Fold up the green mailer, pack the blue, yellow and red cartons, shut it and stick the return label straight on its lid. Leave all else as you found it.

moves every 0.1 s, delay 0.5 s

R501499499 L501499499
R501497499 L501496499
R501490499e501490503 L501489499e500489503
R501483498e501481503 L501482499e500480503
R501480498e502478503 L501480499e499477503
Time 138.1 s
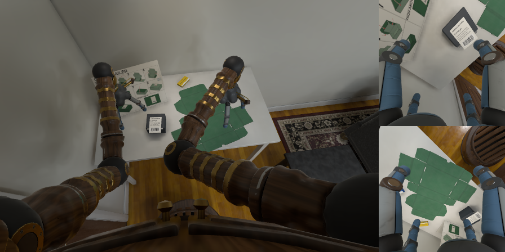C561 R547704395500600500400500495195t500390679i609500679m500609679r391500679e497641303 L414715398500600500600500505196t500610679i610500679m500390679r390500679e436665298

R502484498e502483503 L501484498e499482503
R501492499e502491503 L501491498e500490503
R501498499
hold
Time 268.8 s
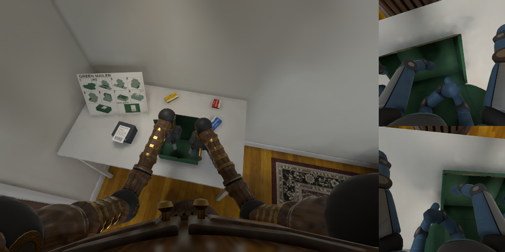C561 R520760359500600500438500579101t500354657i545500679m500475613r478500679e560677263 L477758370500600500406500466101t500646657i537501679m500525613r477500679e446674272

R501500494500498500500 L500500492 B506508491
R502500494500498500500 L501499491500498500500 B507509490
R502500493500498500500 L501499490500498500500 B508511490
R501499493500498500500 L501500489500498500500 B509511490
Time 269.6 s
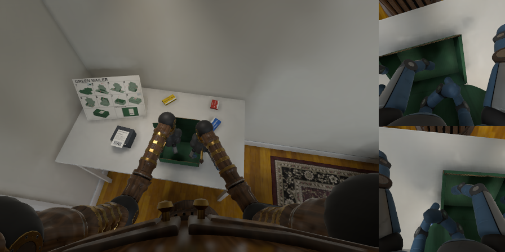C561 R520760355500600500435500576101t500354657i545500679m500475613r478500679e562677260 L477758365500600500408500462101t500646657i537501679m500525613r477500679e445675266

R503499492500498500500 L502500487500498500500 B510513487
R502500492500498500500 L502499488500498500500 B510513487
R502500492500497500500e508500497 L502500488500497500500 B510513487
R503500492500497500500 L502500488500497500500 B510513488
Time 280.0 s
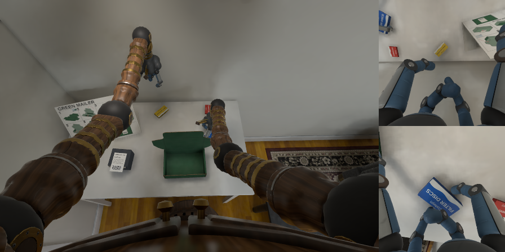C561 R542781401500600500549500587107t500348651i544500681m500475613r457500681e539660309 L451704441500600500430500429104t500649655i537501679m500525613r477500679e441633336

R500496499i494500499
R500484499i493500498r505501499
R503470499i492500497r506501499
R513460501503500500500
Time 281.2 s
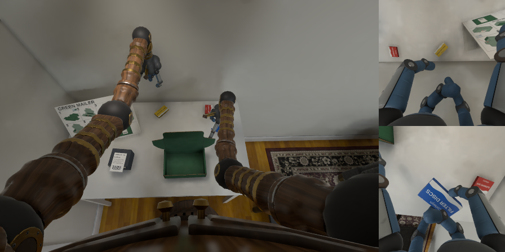C561 R556756404500599512550489586107t500348651i536501680m500475613r463501680e541668293 L451704441500600500430500429104t500649655i537501679m500525613r477500679e442633336

R508495455502485496500
R508495453502485496500e542500453
R508495450502484496500e532497451
R509494443502482495500e526494444
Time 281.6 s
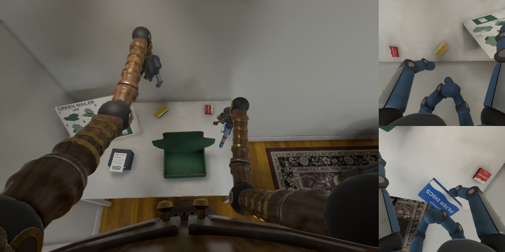C561 R564748392502598520536481591107t500348651i536501680m500475613r463501680e552674276 L451704441500600500430500429104t500649655i537501679m500525613r477500679e441633336

R508493438502480495500e520490438
R502493437502480495500e522485440
R492495442501482496500
R470501461497490498500
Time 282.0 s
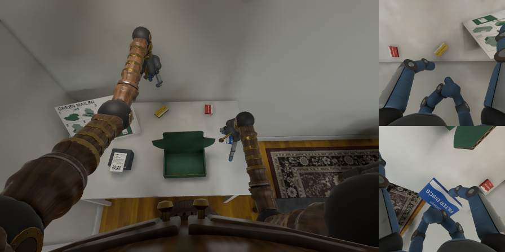C561 R568746370504597525510475596107t500348651i536501680m500475613r463500680e576676248 L451705441500600500430500429104t500649655i537501679m500525613r477500679e441633337

R450506483494498500500
R439508498493503501500
R436509502492504501500
R437509502492505502500
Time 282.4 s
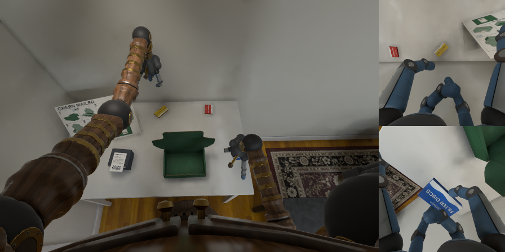C561 R568743345504596529480472594107t500348651i536501680m500475613r463500680e587669222 L451704442500600500430500429104t500649655i537501679m500525613r477500679e441633338

R438508502492505502500
R439507501492505502500
R438507501493505502500
R438508502493505502500
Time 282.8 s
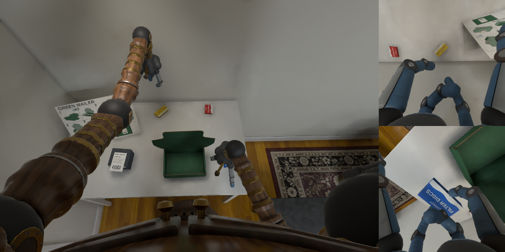C561 R544746341504598520482481596107t500348651i536501680m500475613r463500680e581672230 L451704442500600500430500429104t500649655i537501679m500525613r477500679e441632338

R441510503493504502500
R455517502494503502500
R471526501496502502500
R486533499498501502500
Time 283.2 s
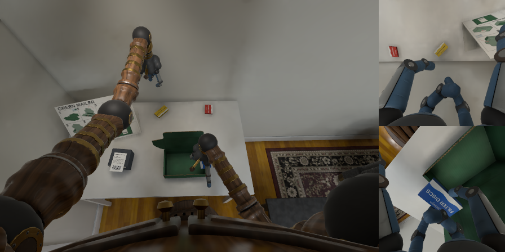C561 R517750342502600509490491599107t500348651i536501680m500475613r463500680e569676245 L451704442500600500430500429104t500649655i537501679m500525613r477500679e441633337

R497536499
R502537498
R503535499
R502527500
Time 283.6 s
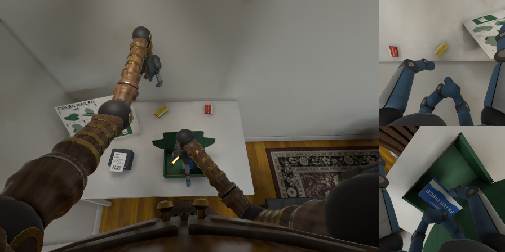C561 R498757342502600501495499600107t500348651i536501680m500475613r463500680e561677257 L451704442500600500430500429104t500649655i537501679m500525613r477500679e442633337

R501518499
R500508499
hold
R501499499
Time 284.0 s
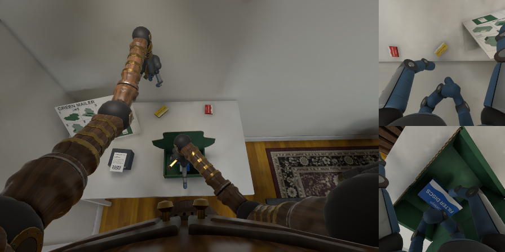C561 R496775342501600499496501600107t500348651i536501680m500475613r463500680e556676262 L451704442500600500430500429104t500649655i537501679m500525613r477500679e441633337

hold
hold
hold
Ri504500499r496500499
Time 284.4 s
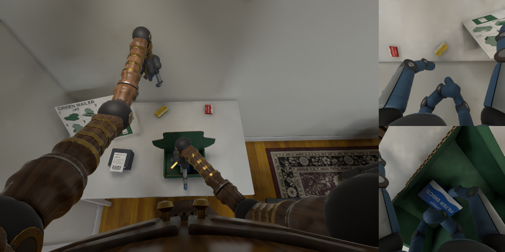C561 R496780342500600500496500600107t500348651i536501680m500475613r463500680e556676263 L451704441500600500430500429104t500649655i537501679m500525613r477500679e442633337

hold
hold
Ri504500499r496500500
Ri504500500r496500500
Ri504499500r496500499
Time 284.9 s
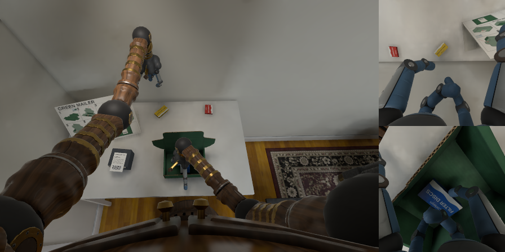C561 R496780342500600500496500600107t500348651i536501680m500475613r462500680e556676263 L451704442500600500430500429104t500649655i537501679m500525613r477500679e442633337

Ri505499500r496500499
Ri505499500r496500500
Ri505500500r495500500
Ri505500500r494500500
